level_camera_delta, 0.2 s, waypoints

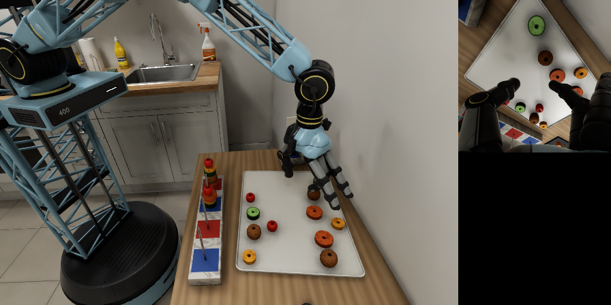R 171 455 519, -2 100 0, 61 1 -79, 57, tips 0 -41 176, 30 123 159, 0 39 178, -30 124 157. Camera 546, -4 56 83, 100 7 0

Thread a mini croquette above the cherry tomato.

R538520504500513499501t500500500i500502498m500500500r500500500
